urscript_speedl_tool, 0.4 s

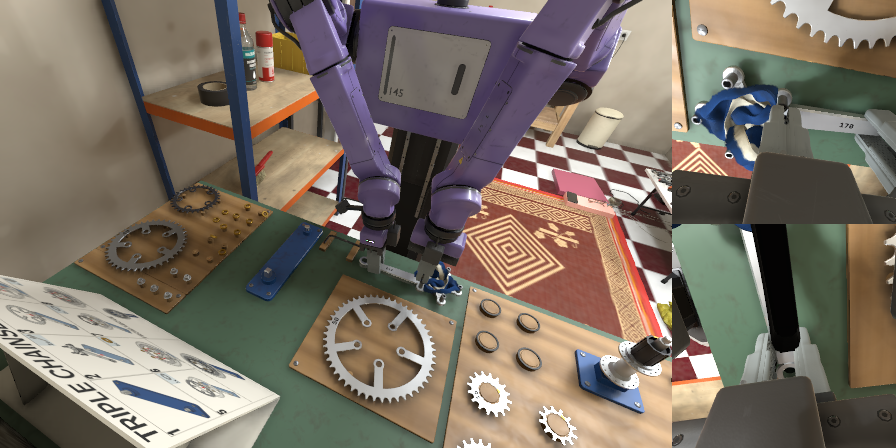R 136 536 487, 13 99 -6, -40 0 -92, 21. L 228 501 432, 0 100 0, -90 0 43, 3. Base. Camera 546, 5 65 75, 100 -8 0

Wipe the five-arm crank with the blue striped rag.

speedl(in_tool([0.000, 0.000, 0.000, 0.00, 0.00, 0.00]), a=5) # right
rq_move(255) # right
speedl(in_tool([0.039, -0.002, 0.002, 0.00, 0.00, 0.00]), a=5) # left
rq_move(241) # left
set_base([0.000, 0.000, 0.000])
